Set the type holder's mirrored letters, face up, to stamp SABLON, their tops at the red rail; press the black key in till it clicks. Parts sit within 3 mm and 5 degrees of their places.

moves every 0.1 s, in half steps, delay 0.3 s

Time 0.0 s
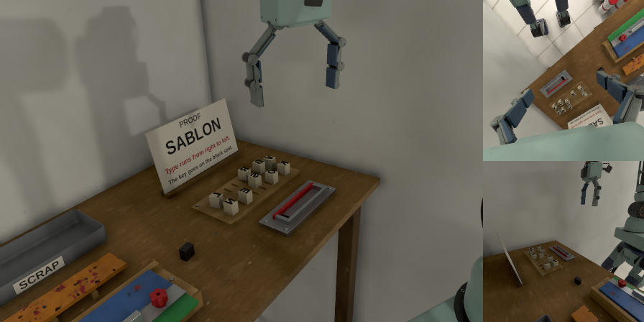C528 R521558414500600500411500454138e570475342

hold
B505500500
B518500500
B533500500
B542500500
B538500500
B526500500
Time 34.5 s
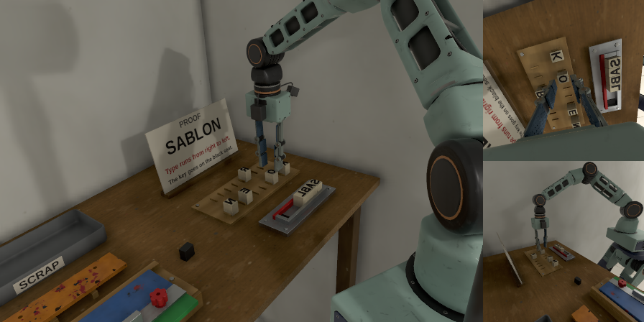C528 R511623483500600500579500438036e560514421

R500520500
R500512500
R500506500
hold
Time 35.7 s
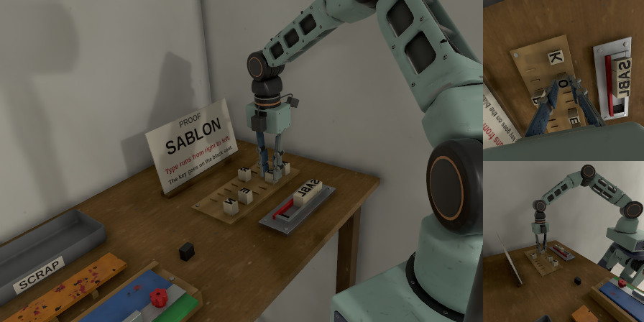C528 R511630483500600500579500438027e559517423

hold
R500484500
R500466500
R501442494
R506428483
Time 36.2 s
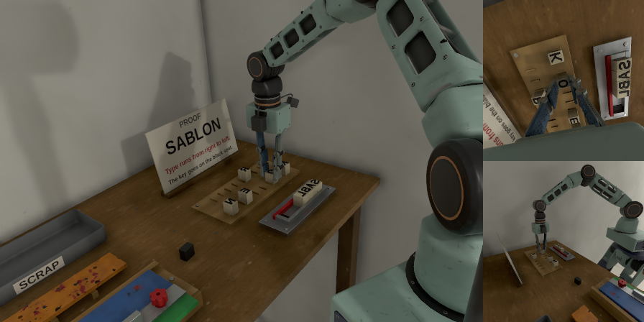C528 R511630483500600500579500438027e559517423

R517444450
R525474419500502500500
R529492405
R530498404
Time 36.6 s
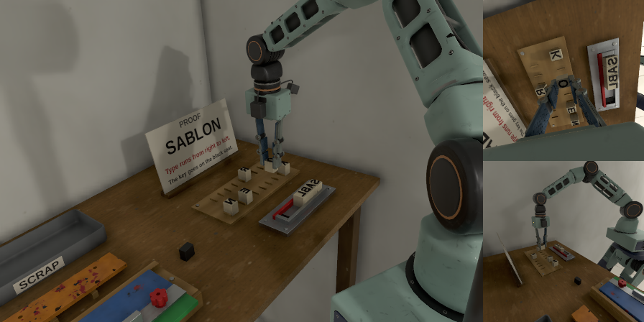C528 R512617480500600501579501438027e562507416

R530502404
R527506409e519464454
R520526434e512486479
R512544466e499504506
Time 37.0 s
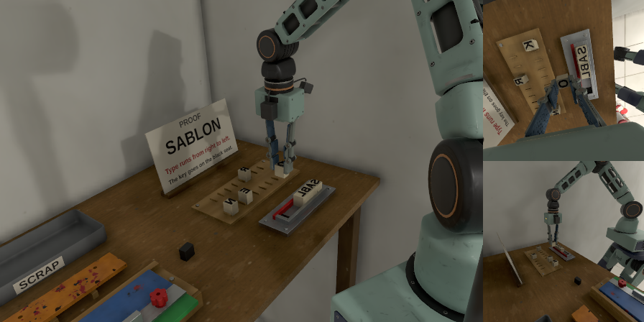C528 R518616459500600501578501437027e567494403

R504542486
R500528496
R500512500
hold
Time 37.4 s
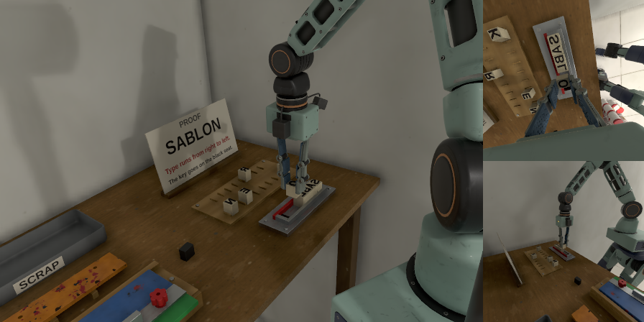C528 R523622447500600500578500437027e568493402

hold
hold
R501504503
R503508504
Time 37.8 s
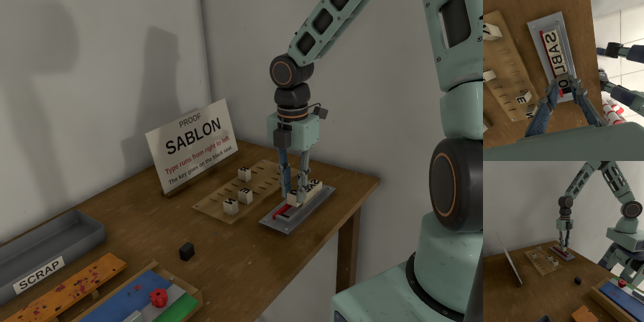C528 R522625447500600500578500437027e567493402

R503510504499500502500
R501510503
R501512503
R501514503
R502514501
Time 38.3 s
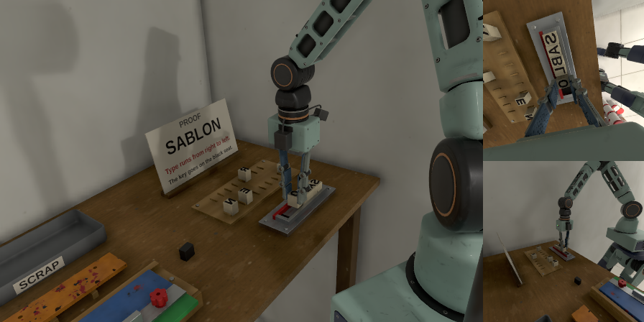C528 R523626447499600500578500437027e568495404

R500510500
hold
hold
R500502500500500500510
